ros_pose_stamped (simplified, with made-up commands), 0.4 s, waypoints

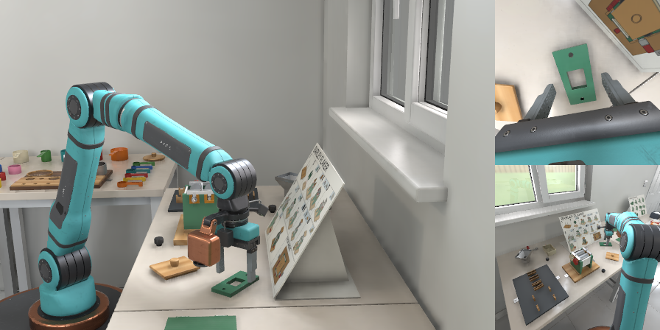R 749 -361 25, 0 0 -100, 93 -37 0, 80. Camera 1094 -1551 586, -25 94 -24, 97 25 -2
pose: {position: {x: 0.7490, y: -0.3612, z: 0.0255}, orientation: {x: -0.827, y: -0.562, z: 0.000, w: 0.002}}
gripper: {position: 0.0796}

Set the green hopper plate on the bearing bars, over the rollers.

pose: {position: {x: 0.7493, y: -0.3602, z: 0.0044}, orientation: {x: -0.827, y: -0.562, z: -0.002, w: -0.001}}
